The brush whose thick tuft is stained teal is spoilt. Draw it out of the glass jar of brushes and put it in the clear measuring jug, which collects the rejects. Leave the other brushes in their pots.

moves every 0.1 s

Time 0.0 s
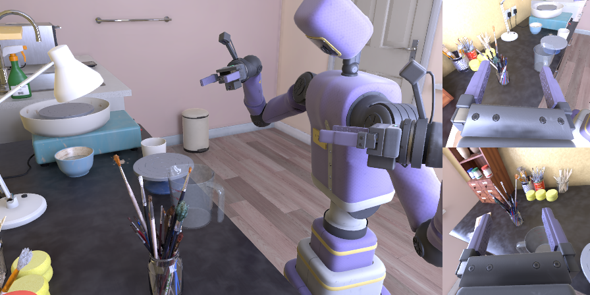C522 R497541476444507418421523556068e538583543 L543541380414507551551519584068e596588375

R501500501 L501499501500500500460
L498500501499500499500
L494502501497501498500
R501499501 L488504501494503495500
L481506501491504493500
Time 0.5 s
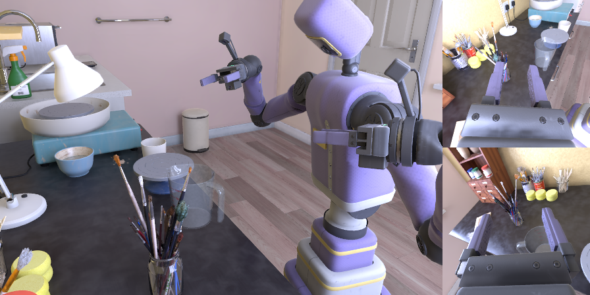C522 R497541476444507418421523556068e538583543 L538543380416515553555522581028e596586373

L476508502488505491500
L473509502487506490500
L472509501486506490500
L472509501486505490500
L478508501489504491500
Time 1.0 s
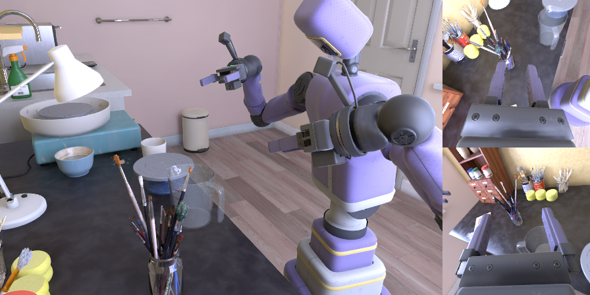C522 R496541476444507418421523556068e538583543 L522548381428544554568528568028e595569365

L486505500492503494500e505462493
L490503502494502496500e502469496
L492503501495501497500e500477498
L493504499496501497500e490491498
L492504499495501497500e475510499
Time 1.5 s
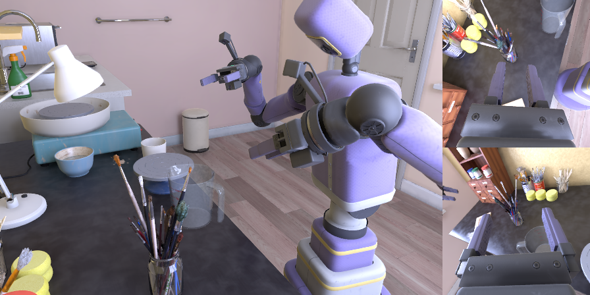C522 R497541476444507418421523556068e538583543 L516551380434555552573529562028e595554363

L485507500492503494500
L476510501489505491500
L473511502487506490500
L473511503486506489500
L474512503485505489500
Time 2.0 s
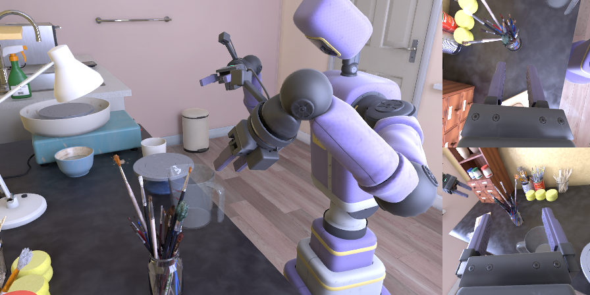C522 R496541476444507418421523556068e538583543 L502557380451576543584527548028e570557366

L475514503486505490500
L477516503488505491500
L478518503490504493500
L483517504494502496500
L489514505
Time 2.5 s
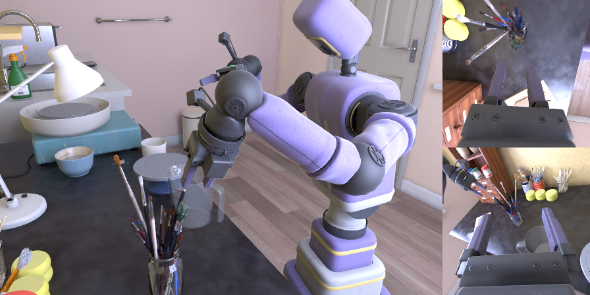C522 R496541476444507418421523556068e538583543 L490565382465588532590522537028e555553374

L496509503
L500503501
hold
L502499501500500500500
L502500501
L500504502
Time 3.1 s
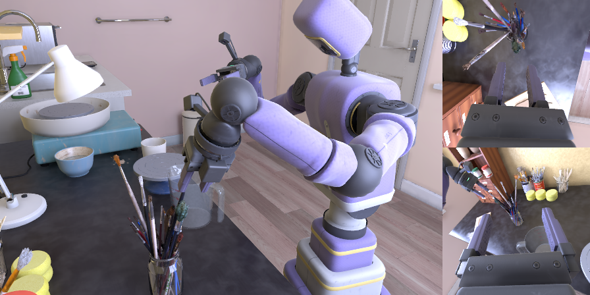C522 R496541476444507418421523556068e538583543 L489567382465588532590522537028e554554375

L498509504
L497513506
L495516507
L495516507
L496514506
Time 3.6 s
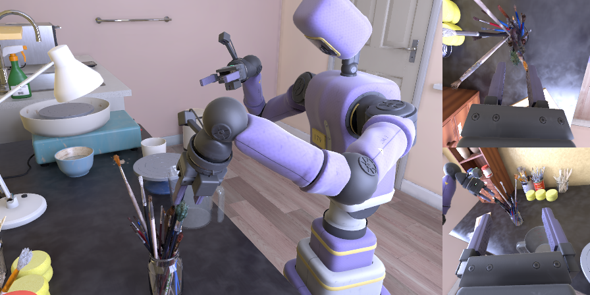C522 R496541476444507418421523556068e538583543 L486575385465588532590522537028e553558375

L497512505
L498510505
L498508504
L499506503
L500503501
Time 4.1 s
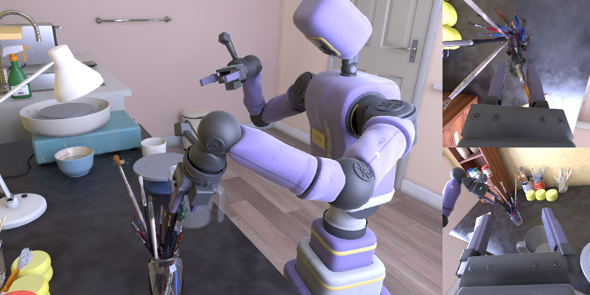C522 R496541476444507418421523556068e538583543 L484580387465588532590522537028e553561376

hold
hold
L502500501500500500495
hold
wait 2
L502499500500500500495
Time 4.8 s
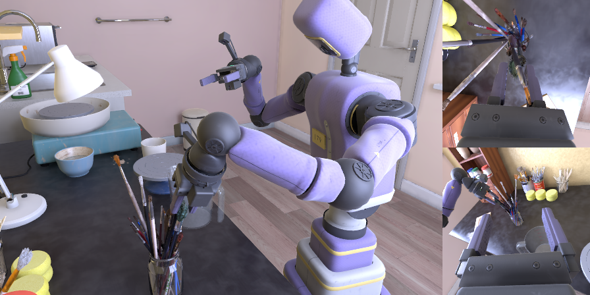C522 R496541476444507418421523556068e538583543 L484581387465588532590522537023e553561376

hold
L501499501500500500495
hold
L502499500500500501496
L502499500
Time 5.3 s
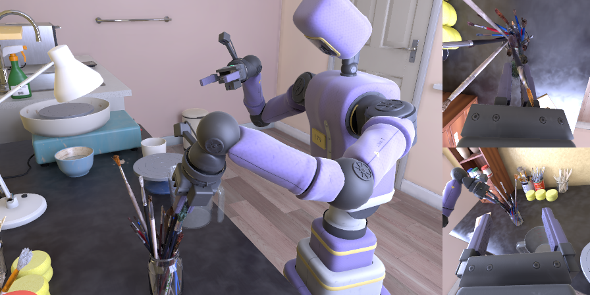C522 R496541476444507418421523556068e538583543 L484581387465588532590523537011e553561376

L502500500500500500497
hold
L501499501500500500497
hold
hold
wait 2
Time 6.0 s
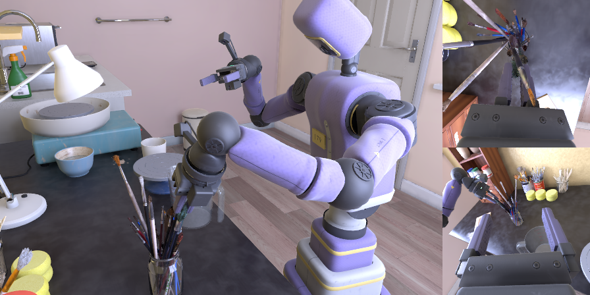C522 R496541476444507418421523556068e538583543 L484581387465588532590523537011e553561376

L503499501
hold
L503499500
hold
hold
hold
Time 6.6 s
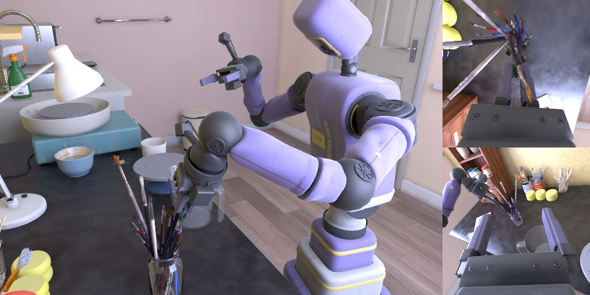C522 R496541476444507418421523556068e538583543 L485580387465588532590523537011e553561376

L503494501
L505487500
L507480500
L509476500
L510471500
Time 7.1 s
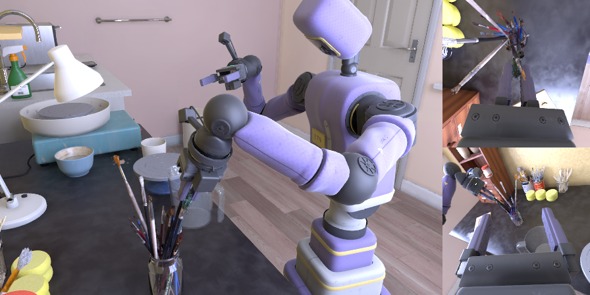C522 R496541476444507418421523556068e538583543 L487573387465588532590523537011e553558375

L511467500
L512463500e498476501
L513461500500501500500e501470500
Re499500499 L513461498498504501500e502468502
L514463496497508502500e502469504
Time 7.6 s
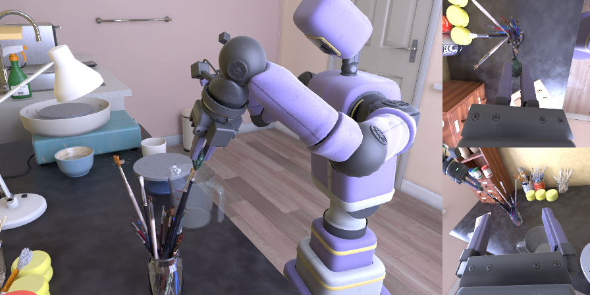C522 R497541476444507418421523556068e538583543 L493552386465588531591524534011e555544375

L514467496496512502500e500472507
L514470495495514502500e501472509
L514472494495514503500e501473509
L513476493495513503500e500478510
L511483495496510502500e499484509
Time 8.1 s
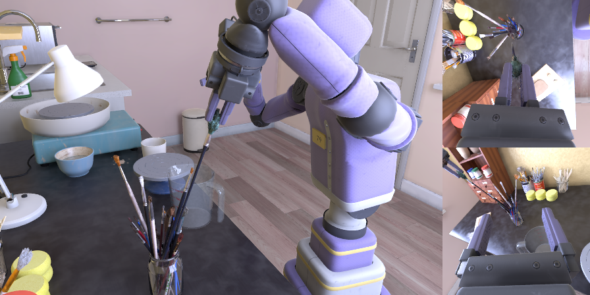C522 R497541476444507418421523556068e538583543 L500536383469590532595530509011e557529378

L508490497498506501500
L504495499
hold
hold
hold
hold
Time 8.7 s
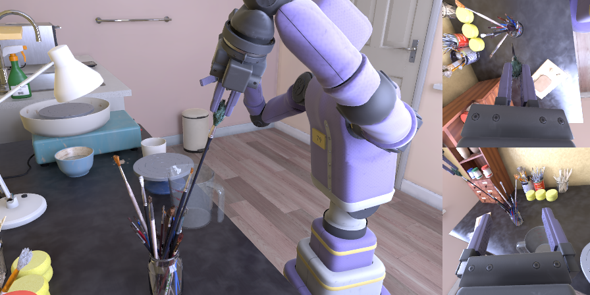C522 R496541476444507418421523556068e538583543 L501533382470590532595531503011e557527380

L502501501
hold
L502501501
hold
hold
hold
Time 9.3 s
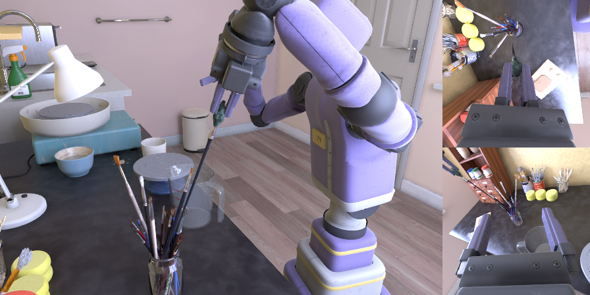C522 R496541476444507418421523556068e538583543 L501534382470590532595531503011e557527379

L509500500499502500500
L518500500499503501500
L530500504499505503500e525506480
L539500512498508503500e535504479
L537501526497510503500e532502485
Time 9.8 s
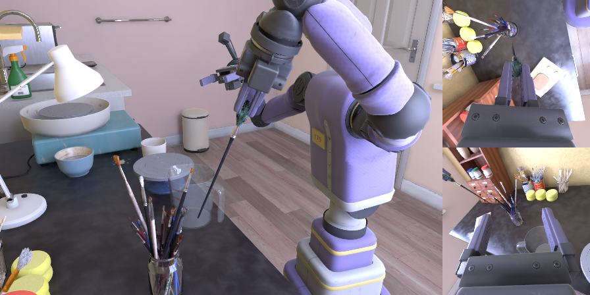C522 R497541476444507418421523556068e538583543 L513534384469590531594534495011e568530372

L529501540498512503500e521502492
L519501549498512503500
L511501552497512503500
L506502553497513504500
L502504553498513504500
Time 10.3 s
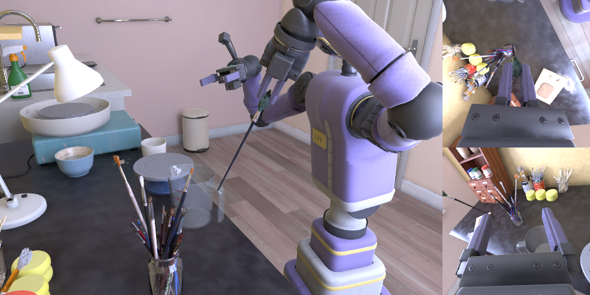C522 R496541476444507418421523556068e538583543 L522535409470590532588539472011e572529371

L498506553498513504500
L494507553498514504500e476489517
L491509552497514504500e472491521
L488512550497513505500
L485516547498513505500
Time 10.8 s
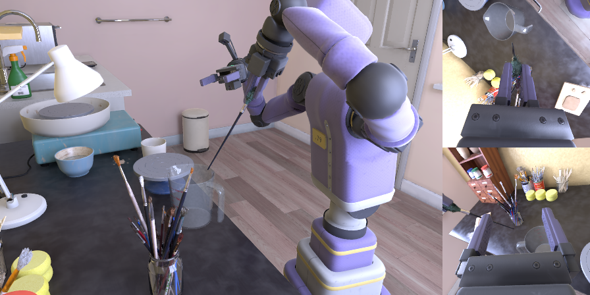C522 R496541476444507418421523556068e538583543 L517540438472590534575543449011e558524381

L483522542498513505500
L482531529497513505500
L484539516497512505500
L487545506498512504500
L491546501498511504500
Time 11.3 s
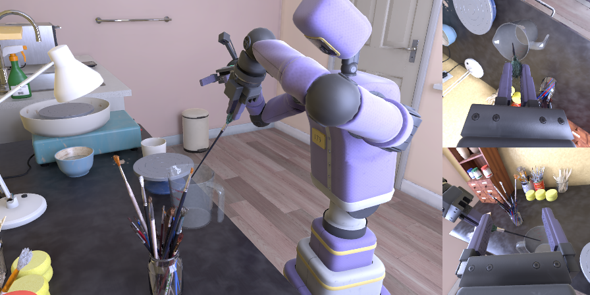C522 R496541476444507418421523556068e538583543 L508559451473590535557544431011e546531387

L492544499498511504500
L493540499498510504500e495521497
L494536499498509504500e496517499
L495531499498507503500
L496524499498505502500
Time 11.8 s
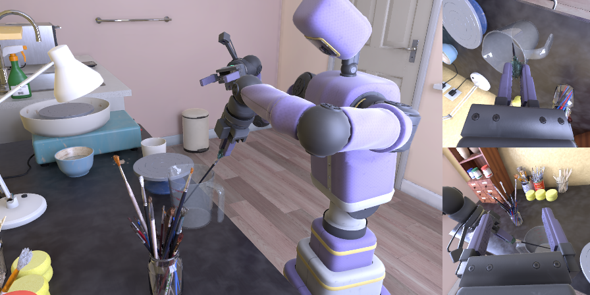C522 R496541476444507418421523556068e537583543 L503581451474589536541545420011e544543385

L497519499499504501500
L498515500
L499510501500500501500
L500505500
hold
